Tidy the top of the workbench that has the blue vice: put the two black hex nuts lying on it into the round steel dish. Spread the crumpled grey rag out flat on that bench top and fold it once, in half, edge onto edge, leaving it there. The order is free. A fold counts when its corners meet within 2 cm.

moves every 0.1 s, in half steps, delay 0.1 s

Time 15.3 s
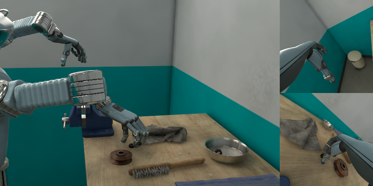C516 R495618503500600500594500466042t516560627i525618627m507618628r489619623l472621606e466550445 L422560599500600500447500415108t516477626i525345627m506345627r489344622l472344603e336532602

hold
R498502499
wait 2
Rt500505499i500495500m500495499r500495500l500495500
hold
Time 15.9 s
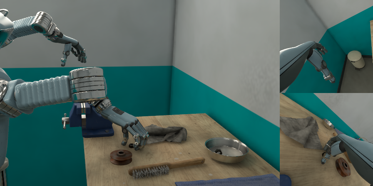C516 R495619503500600500594500466042t516560627i524618627m507618628r489619623l472621606e466549446 L422560599500600500447500415108t516477626i525345627m506345627r489344622l472344603e336532602

Rm500495500r500495500l500495500
R498502499t500505499i500495500m500495500r500495500l500495500
Rt500505501i500495500m500495500r500495500l500495500
Rt500505500m500495500r500495500l501495500
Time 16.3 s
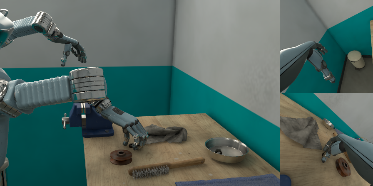C516 R495619503500600500594500466029t516567626i525613627m506612627r489612623l472614606e466549446 L422560599500600500447500415108t516477626i525345627m506345627r489344622l472344603e336532602

Rt500504500i500495501m500495501r500495500l501495500
Rt500504499m500495500r500495500l500495500
Ri500495500m500495500r500495500l500495500
Ri500495500m500495500r500495500l500495500
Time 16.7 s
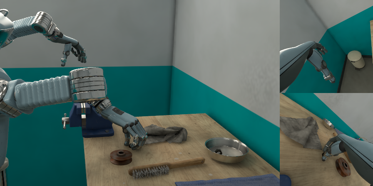C516 R495619503500600500594500466020t516572627i525609627m506606628r489607623l473609606e466549446 L422560599500600500447500415108t516477626i525345627m506345627r489344622l472344603e336532602

Ri500495500m500495500r500495500l500495500
Rt500498501i500500501m500499500r500495500l500495500
Ri500500499r500498500l500499500
Rt500502500i500498499
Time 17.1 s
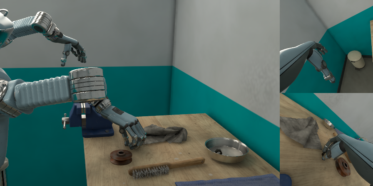C516 R495619503500600500594500466014t516573627i525606628m506602628r489600623l472602606e466549445 L422560599500600500447500415108t516477626i525345627m506345627r489344622l472344603e336532602

Rt500504499i499496499m500499499
hold
Rt501506498i499494499m500495499r500496500l500496500
Rt501506497
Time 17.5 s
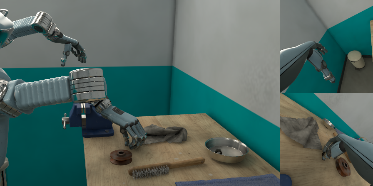C516 R495619504500600500594500466013t516574627i524605627m506602627r489600623l472603606e466549445 L422560599500600500447500415108t516477626i525345627m506345627r489344622l472344603e336532602

R501496498
R501482498t501506497
R502460501501496498500
R502436501499492496500
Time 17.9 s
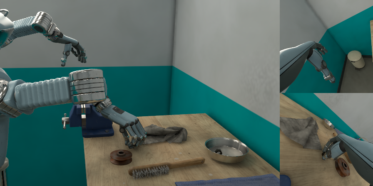C516 R495618503500600500594500466011t516575626i525604627m507600627r489596623l472599606e466550444 L422560599500600500447500415108t516477626i525345627m506345627r489344622l472344603e336532602

R515430498499490498500
R537440494499488498500
R563458492499488496500e489530467
R585480488499488496500
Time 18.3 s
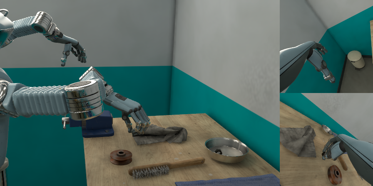C516 R500604503501600500596499473011t516575626i525604627m507600627r489596623l472599606e465558438 L422560599500600500447500415108t516477626i525345627m506345627r489344622l472344603e336532602

R598494487499488496500
R602498486501490496500
R602500486501490496500
R602500486500488494500e499500498
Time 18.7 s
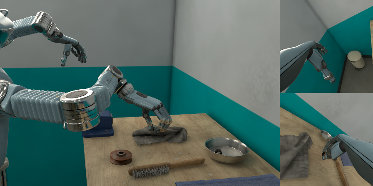C516 R523601500503600500598497483011t516575626i525604627m507600627r489596623l472599606e463564434 L422560599500600500447500415108t516477626i525345627m506345627r489344622l472344603e336532602

R602500486500488494500e503494505
R602498486500488494500e505484512
R603498489500488494500
R603500489502488494500
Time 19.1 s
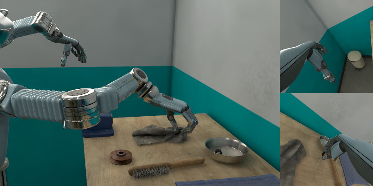C516 R546602497505600499600495492011t516575626i525604627m507600627r489596623l472599606e464560437 L422560599500600500447500415108t516477626i525345627m506345627r489344622l472344603e336532602

R601500488502488494500
R600502486499488496500
R595498482500490494500e511404597
R584494485500492492500e513428612
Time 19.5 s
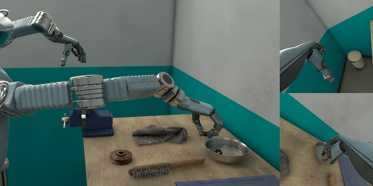C516 R568603494506600500600494501011t516575626i525604627m507600627r489596623l472599606e467545452 L422560599500600500447500415108t516477626i525345627m506345627r489344622l472344603e336532602

R566506495502494494500e517482599
R546530501502496501500
R525544501499498502500
R510546501499500504500e512526537
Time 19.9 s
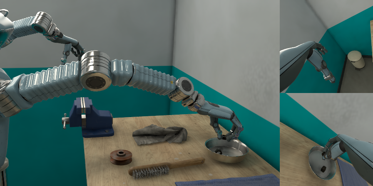C516 R579605493507600501600493506011t516575626i525604627m507600627r489596623l472599606e470544465 L422560599500600500447500415108t516477626i525345627m506345627r489344622l472344603e336532602

R501538502e506510542
R499530502e502500544
R502516499t501503499i500497500m500498500e501502532
Rt500501500i500499500m500499500
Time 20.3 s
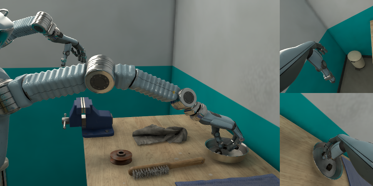C516 R580615493505600500600495506011t516575626i525604627m507600627r489596623l472599606e471547475 L422560599500600500447500415108t516477626i525345627m506345627r489344622l472344603e336532602

Rt500498500i500502500m500502500r500502500l500502500
Rt500496501i500504500m500504500r500505500l500505500
Rt500494501i500509500m500510500r500512500l500512500
Rt500494500i500508500m500511500r500512500l501513500
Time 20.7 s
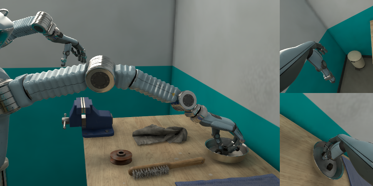C516 R581615493505600500600495506015t516572626i525606627m507602627r489598623l472601606e471547475 L422560599500600500447500415108t516477626i525345627m506345627r489344622l472344603e336532602

Rt500494500i500503500m500508500r500511500l500511500
Rt500498500m500503500
hold
Rt500498500
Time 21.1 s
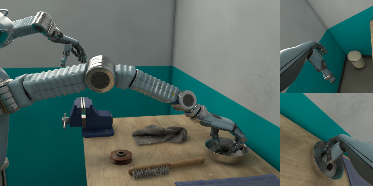C516 R581615493505600500600495506030t516565628i525613627m507612627r489611623l472614606e471547475 L422560599500600500447500415108t516477626i525345627m506345627r489344622l472344603e336532602

Rt501502497
Rt500501499
hold
Rt500501500
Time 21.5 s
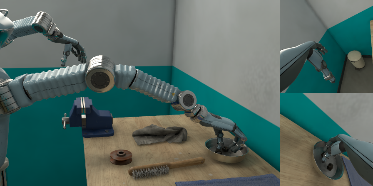C516 R581615493505600500600495506030t516565627i525612627m507612627r489612623l472615606e471547475 L422560599500600500447500415108t516477626i525345627m506345627r489344622l472344603e336532602

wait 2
R498486499
R498472501
R494452505
R489438509
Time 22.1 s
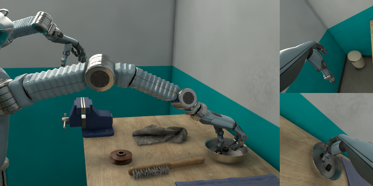C516 R581612493505600500600495506029t516566627i525612627m507612627r489612623l472615606e471546475 L422560599500600500447500415108t516477626i525345627m506345627r489344622l472344603e336532602

R475444522500496500500
R458460536499492502500t500503501i500495500m500495500r500495500l500495500
R443480552499488502500t500505501
R429494563499488502500t500505499i500495500m500495500e466440517
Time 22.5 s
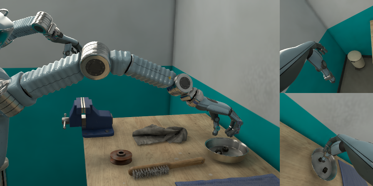C516 R574600499505600500599495510025t516568627i525610627m507610627r489610623l472613606e465531474 L422560599500600500447500415108t516477626i525345627m506345627r489344622l472344603e336532602

R424500567499488502500t500504500i500500499m500501500e464444523
R423500569499486502500t500501499i500499500m500499500e464450529
R423502569499486504500t500501501i500498500e466458523
R421504568499486504500t500503500i500496500m500497500e473470500
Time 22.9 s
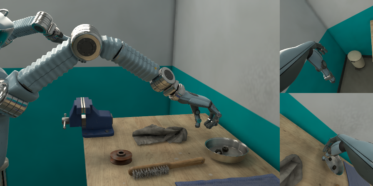C516 R560600512504600501598496518019t516572627i525607627m507608627r489607623l472610606e458522480 L422560599500600500447500415108t516477626i525345627m506345627r489344622l472344603e336532602

R423504569499486504500t500505499i499496499m500497499e480478482
R423504569501486504500t500498500i500501500m499500500e491488466
R421504568501486502500t500496500m500501500e501500454
R421504568499486502500t500496500e510512453
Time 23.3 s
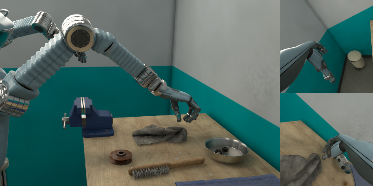C516 R541601529502600500596498529014t516575627i524604627m506605627r489607623l472610606e454517475 L422560599500600500447500415108t516477626i525345627m506345627r489344622l472344603e336532602

R426506568499486504500e518522460
R429510564501484504500e524528469
R442524554501486502500e527534481
R456534541499488502500e526536495
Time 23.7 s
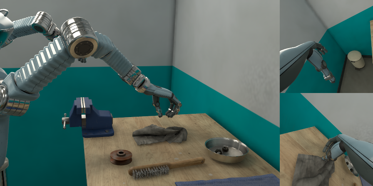C516 R525603543501600500592499540017t516572627i525606627m507606627r489607623l472610606e458522469 L422560599500600500447500415108t516477626i525345627m506345627r489344622l472344603e336532602

R473534527499492502500e520526504
R485526516501496502500
R492514506
R498504501
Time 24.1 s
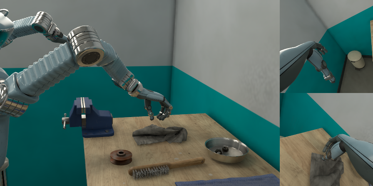C516 R520609548500600500590500544017t516572627i525606627m507606627r489607623l472610606e461526470 L422560599500600500447500415108t516477626i525345627m506345627r489344622l472344603e336532602

hold
R500500500500498500500
hold
R501500498500500500500
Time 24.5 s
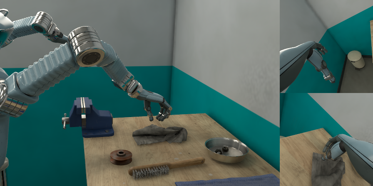C516 R519609549500600500590500545017t516572627i525606627m507606627r489607623l472610606e461526470 L422560599500600500447500415108t516477626i525345627m506345627r489344622l472344603e336532602

hold
R498498499
R498504499 L505502497500502500500t500492501i500512500m500512500r500512500l500506503
R500518500 L513508491500506500500t500490502l500509503
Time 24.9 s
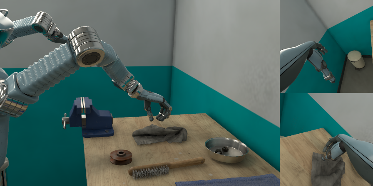C516 R519610548500600500590500544017t516572627i525606627m507606627r489607623l472610606e461526470 L423560599500600500446500416108t516476627i525347628m506347627r489347623l472346604e337532602

R502530499 L522514488500510500500t500489500i500512500m500512500r500512500l500511502
R502536499 L529518486500512500500t500489500i500512500m500512500r500512500l500512500
R500534500 L532520482500514500500t500489500i500512500m500512500r500512500l500511499
R500528500 L532520482501514498500i500512500m500512500r500512500l500511499
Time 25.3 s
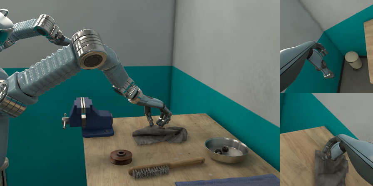C516 R520616548500600500590500544017t516572627i525606627m507606627r489607623l472610606e463528472 L428564596500600500440499420084t516463627i525363627m506362627r489362622l472360607e339534602

R498518501500498500500 L532520482501514498500i500512500m500512500r500512500l500511499
R491506502500494500500 L530520482500514500500t500495498i500512500m500512500r500512500l500512500
R485504502500488500500 L530520482500514500500t500494500i500512500m500512500r500512500l500512500
R482504505500484500500t500499500 L532520482501514498500t500489500i500510500m500511500r500510500l500506500
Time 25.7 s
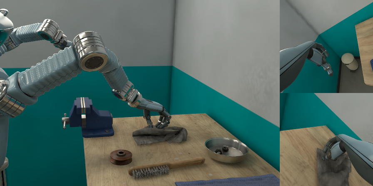C516 R519619549500600500588500547017t516573626i525606627m507606627r489607623l472610606e464530473 L435568592500600500432500427063t516457628i525378627m506378627r489377622l472375606e344537602

R479504506500484500500t500498500 L532520482501514498500t500488500i500505500m500505500r500505500l500505500
R480504504500484500500 L532520484500512500500t500488499i500503500m500504500r500503500l500503500
R480504504499482502500i500500501 L532520484500512500500t500488499m500501500l500503500
R478504504499482502500t500498500 L532520482500514500500t500499500i500503500m500502500
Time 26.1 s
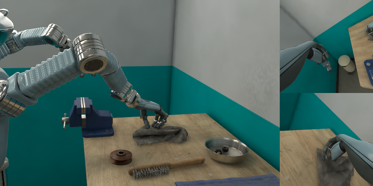C516 R515619550500600500581500559017t516572626i525606627m507606627r489607623l472610606e464531468 L443573588500600500424500435039t516441627i525385627m506386627r489385622l472382606e349540601

R476504503500482500500 L532518482501514498500t500493500i499507499m500504499r500501500
R478504504500482500500 L532518482501514498500t500497500i500502500m500501500
R479504502499484502500 L532520482500514500500t500489499i500504500m500502500
R479504502499484502500 L532522484498514499500t500500499i500497500m500499500
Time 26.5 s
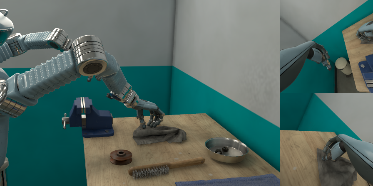C516 R511619551500600500573500568019t516571626i525606627m507606627r489607623l472610606e464532465 L450577584500600501418500443031t516436627i524390627m506388627r489385622l472382606e352543601

R479504502500482500500 L530520484501514498500t500500499i500497500m500498500
R479504502500482500500t500501500 L530518482501512498500t500503500
R479504500499482502500 L532518482501512498500
R479504500499484502500 L532520484500514500500
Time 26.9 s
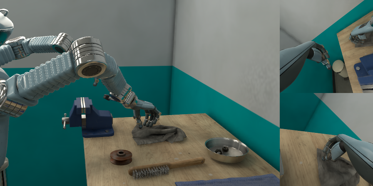C516 R507619552501600500564499577018t516571626i525606627m507606627r489607623l472610606e464533462 L457582581500600500413500451032t516435627i525387627m506386627r489385622l472382606e357546600

R479504500500484500500i500501500 L529520486500512500500
R479504500498482499500t501500501 L525516486500510500500
R479504500498484501500 L518510489501508498500
R484504499499486502500 L507504496499504498500
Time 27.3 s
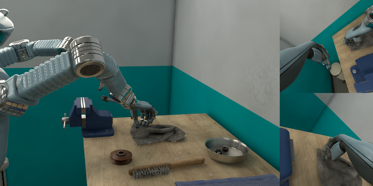C516 R503619552501600500554499584018t516572626i525607627m507606627r489607623l472610606e464532460 L463585577500600501409500459033t516436627i525387627m506386627r489385622l472382606e361549598

R488504499499490502500i500500501
R494504498
R496504499500500500500
Rt500498500
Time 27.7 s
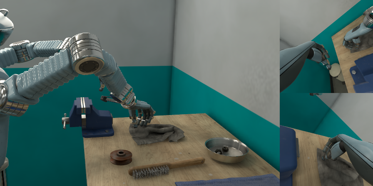C516 R501619552500600500549500587017t517572627i525606628m507606627r489607623l472610606e463530461 L464586577501600500408501460033t516436627i525387627m506386627r489385622l472382606e361550598

hold
R498504499500498500500
R498504499500494500500t500498500
R499504498500492500500
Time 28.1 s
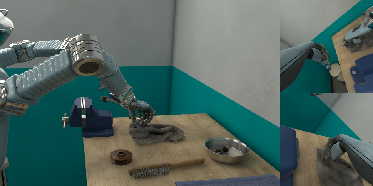C516 R501619552500600500548499588018t517571626i525606628m507606627r489607623l472610606e463531461 L464586577501600500408501460033t516436627i525387627m506386627r489385622l472382606e361550598

R499504498498490501500t499498501i501500500
R497504497498490501500t499499501
R497504497500488500500
R499504498500486500500 L500500500
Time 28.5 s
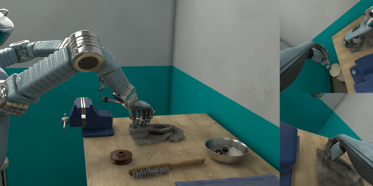C516 R500619552500600500541500591019t516571627i525606627m507606627r489607623l472610606e462528463 L464586577501600500408501460033t516436627i525387627m506386627r489385622l472382606e361550598

R501504498500484500500i500501500
R501504498500484500500
R499504498500486500500i499501500
R501504498500488500500t500498500
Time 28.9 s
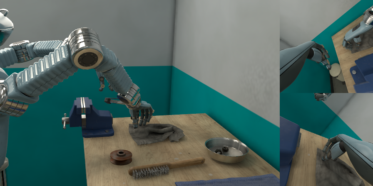C516 R500619552500600500529500596019t516571627i525606627m507606627r489607623l472610606e461527467 L464586577501600500408501460033t516436627i525387627m506386627r489385622l472382606e361550598

R501504498500488500500
R501504496500490500500
R499504496500492500500
R501496498500494500500
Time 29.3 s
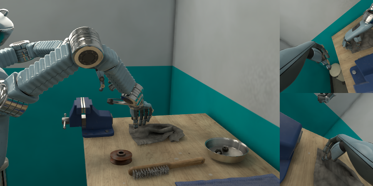C516 R500619552499600500522500598019t516570627i525607627m507606627r489607623l472610606e461526469 L464586577501600500408501460033t516436627i525387627m506386627r489385622l472382606e361550598

R501482498501498498500
R499470498501504498500t499500500
R500466492500508500500t500502500
R503470484500512500500t500498502i500507500m500508500r500507500l500507500 L503502497500502500500
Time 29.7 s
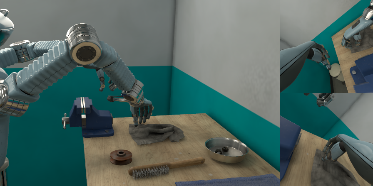C516 R500615551500600500523500597021t516569627i525607627m507606627r489607623l472610606e460524469 L464586577501600500408501460033t516436627i525387627m506386627r489385622l472382606e361550598

R504476474500520500500t500491501 L513508491500506500500
R508478461500528500500t500494500 L526514483500510500500
R510478451500534500500t500498499m500502500 L541520475500514500500
R511480447499536502500t500499499 L548524471500516500500
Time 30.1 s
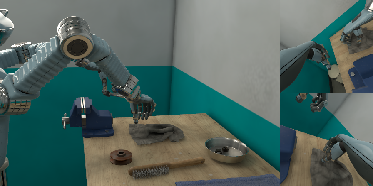C516 R502609543500600501543499590034t516563629i525613627m507614627r489614623l472617606e453518461 L469589574500600500405500467033t516436627i525387627m506386627r489385622l472382606e366552596

R512484445498536501500t501503499 L551526467501518498500
R510486445498536499500t501502498 L553528468501520498500
R508490444498534499500 L553530468501520498500
R508496446500534500500 L551530469501520498500
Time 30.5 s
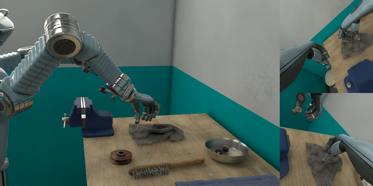C516 R504606533500600501563500578032t516565627i525614627m507614627r489614623l472617606e449517453 L480594568500600500402500480033t516436627i525387627m506386627r489385622l472382606e372555592

R508498450498532499500 L548530472501518498500
R506502452498530499500e484496485 L546528472501516498500
R506506452498530499500e486498485 L544530471501516498500
R505508454500530500500 L543530473499516498500
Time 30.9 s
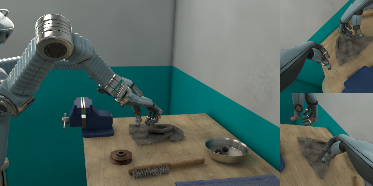C516 R506606520501600500582499558033t516564627i525614627m507614627r489614623l472617606e444518445 L492602561500600500400500495033t516436627i525387627m506386627r489385622l472382606e382561582

R505510454499530502500 L543530473499516498500
R503508461498524501500 L538526478501514498500
R502506471498516499500 L528522483500510500500
R501504484500510500500 L515514490
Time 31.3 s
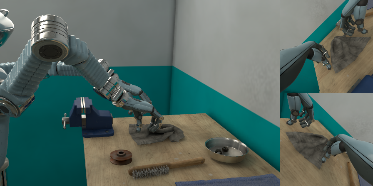C516 R507608512500600500590500543033t516564627i525614627m507614627r489614623l472617606e443518443 L499607556500600500400500505033t516436627i525387627m506386627r489385622l472382606e387565575

L506504495501502498500
hold
hold
hold
